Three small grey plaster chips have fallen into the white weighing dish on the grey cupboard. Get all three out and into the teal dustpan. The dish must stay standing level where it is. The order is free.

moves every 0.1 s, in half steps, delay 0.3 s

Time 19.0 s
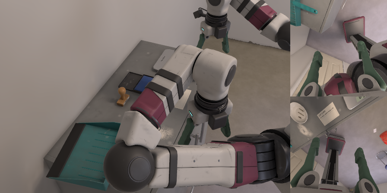C545 R546654455500600500594500534100e595618426 L524643356500600500594500534100e483607317

hold
R500496500 L500496500
R500484500e500484500 L500484500e500484500
R501468498e500470503 L500468500e499468502
R503454500e500454500 L503454500e503454497
R502446501e499438494 L503446500e512444489
R500448500e499440494 L500448500e509448492
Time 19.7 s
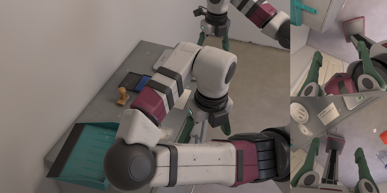C545 R546651455500600500594500534100e595616426 L524640356500600500594500534100e483605316

R498456499e500456497 L501458498e501458498
R500462500e500460500 L500462500e500460500
R499464502e500464500 L499464502e499462502
R499462502e500462500 L500462500e499462502
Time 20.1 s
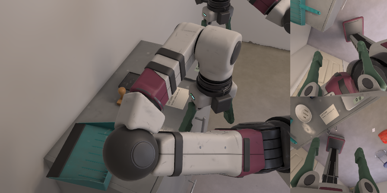C545 R546640455500600500594500533100e595604425 L524629355500600500594500534100e484594315

R500460500e500462500 L503460500e499460502
R501464498e501472506 L501464498e495464506
R501478498e501488508 L500478500e487478513
L499492502
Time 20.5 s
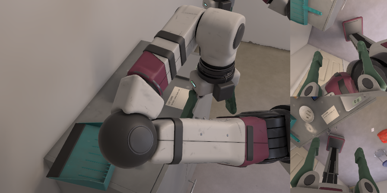C545 R546631455500600500594500533100e595595425 L524621356500600500594500534100e484585315

R499500502
hold
L501498498
hold
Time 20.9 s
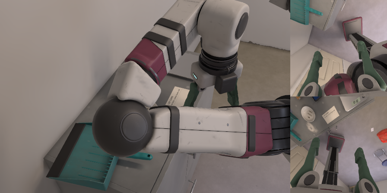C545 R546628455500600500594500533100e595592426 L524617356500600500594500533100e482580317

R503498500
hold
L500500503500500497500
L502500504499498494500
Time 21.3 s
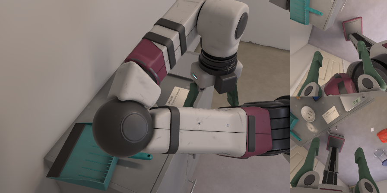C545 R546627454500600500594500534100e595591426 L524617355500600500594500534100e483580317

L505502504499496494500
L506502505499496492500
L508502506499496489500
L509504508497496487500
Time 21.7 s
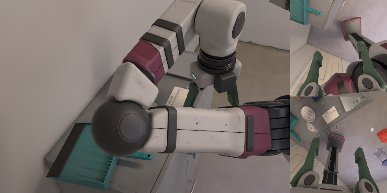C545 R546627455500600500594500534100e595591426 L524617356503600500594497535100e482582318

L508504509496496486500
L510504510495494483500
L512504510495492481500
L514506511493492477500e477554541
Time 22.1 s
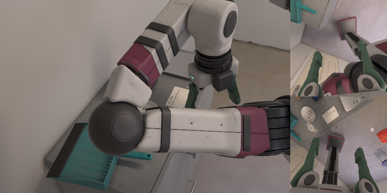C545 R546627455500600500594500534100e595591426 L526618357511599498592490538100e480585321

L514506511492492475500e479554542
L516504513491490477500e485554537
L518504512487490474500e489558535
L518506512486490473500e492564538
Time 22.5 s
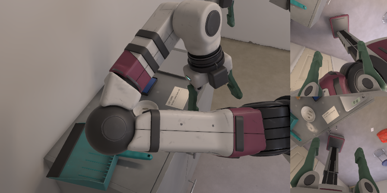C545 R546627455500600500594500534100e595591426 L529619360527596494587478543100e476593327

L520504514484490472500
L520504514481490469500
L521504515480490468500
L523504513477490468500
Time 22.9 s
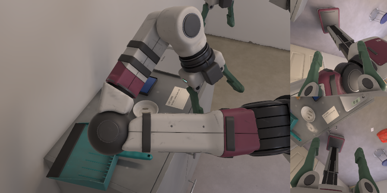C545 R546627455500600500594500534100e595591426 L533620363546588488578466553100e473606335

L523502513472490467500
L523500513471492466500
L524498515468492463500
L529494518462490461500
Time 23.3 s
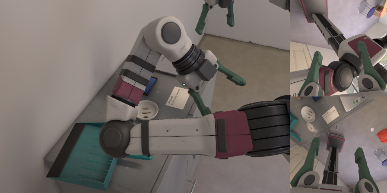C545 R546627455500600500594500534100e595591426 L537621366567571478564459565100e475623344

L533482527453486456500
L535460539436480445500
L527430558415472433500
L506410582399470428500
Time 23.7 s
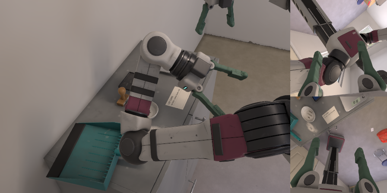C545 R546627455500600500594500534100e595591426 L543620369586541468547464580100e483643352

L473410599391476424500
L443422611391484422500
L416444619391492419500
L393474625393502413500
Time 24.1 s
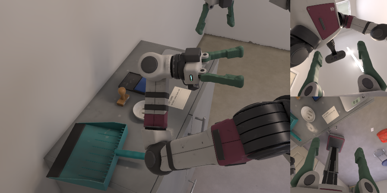C545 R546627455500600500594500534100e595591426 L546604384595475481522510597100e498661355

L375508625397508405500
L363544623402512399500
L358584614409516390500
L361624601415518382500
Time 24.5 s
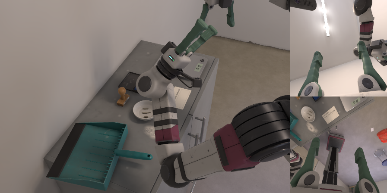C545 R546627455500600500594500534100e595591426 L527595411562426526546562564100e508670351

L374658585422516377500
L393684565431512376500
L416698543439506375500
L440698523445498380500
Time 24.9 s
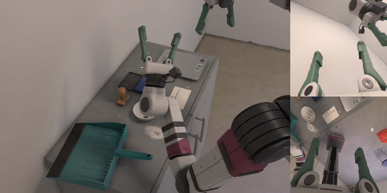C545 R546627455500600500594500534100e595591426 L497617435506433574594528518100e518676345

L462686508450494390500
L480662499454490401500
L495634493457486413500
L503604490461484424500
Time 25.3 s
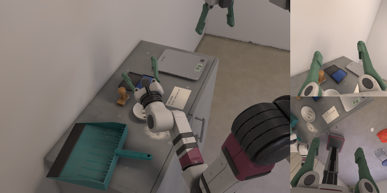C545 R546627455500600500594500534100e595591426 L481659443469485594583448519100e528680341

L507576488464482437500
L509550486465482448500
L510530485467482455500
L510518482468482461500
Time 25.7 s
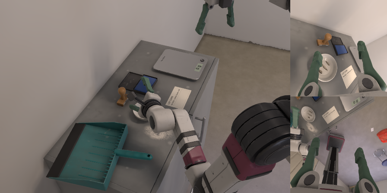C545 R546627455500600500594500534100e595591426 L481686442466535587536419546100e530681342

L509510476468482466500
L507502472467480471500
L508498471467480473500
L508494471466480478500
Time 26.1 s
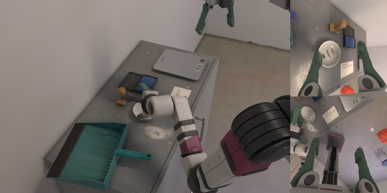C545 R546627455500600500594500534100e595591426 L483692438471565571502427568100e526679348

L506490471465480482500
L503488477463484488500
L499486489461490494500
L495486506463498501500
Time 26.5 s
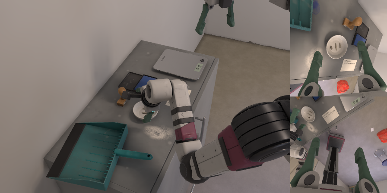C545 R546627455500600500594500534100e595591426 L484692432476584548479447582100e522675356

L495488519469506506500
L497490526475510508500
L497490526481512508500
L499490523484514507500
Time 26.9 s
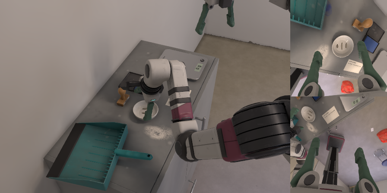C545 R546627455500600500594500534100e595591426 L484689431476594523473471592100e519669369

L501490521484514507500
L502490520485514506500
L500490518488512506500
L500492516488510506500
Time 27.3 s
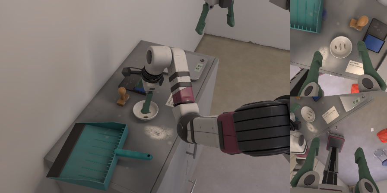C545 R546627455500600500594500534100e595591426 L483687436472595511484484597100e521662380

L501492511489510504500
L502492510492508504500
L504492508493508505500
L502494507495506503500
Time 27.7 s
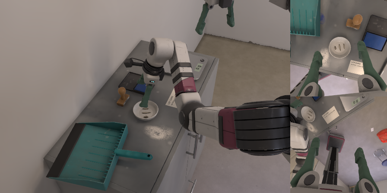C545 R546627455500600500594500534100e595591426 L484685440469595503493494600100e523657387

L502496504496504502500
L500496503497502500500
hold
hold
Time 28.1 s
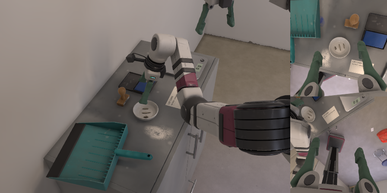C545 R546627455500600500594500534100e595591426 L484683442466594500498499600100e525654390

hold
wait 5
L500508497497500500460
L500516497496502499460
L500522497497502497460
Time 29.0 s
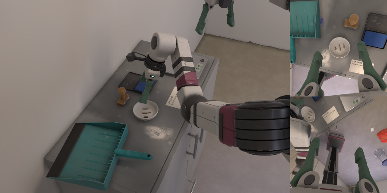C545 R546627455500600500594500534100e595591426 L484683442466594500499500600100e525654390

L499526494495502496500
L499530492494502495500
L498534493494502495460
L499536494495502496460
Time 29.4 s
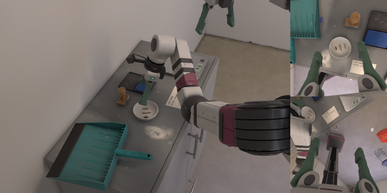C545 R546627455500600500594500534100e595591426 L484686442467594498500502600100e525654390

L499536494495502496460
L499536494495502496460
L499534494495502496460
L501532496497500497460
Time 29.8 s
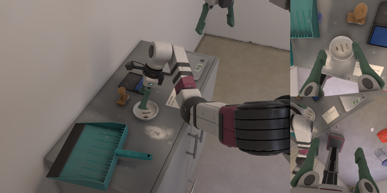C545 R546627455500600500594500534100e595591426 L484694440470595494501507600070e525655390

L500528497497500497465
L500526497
L498522499
L501516498
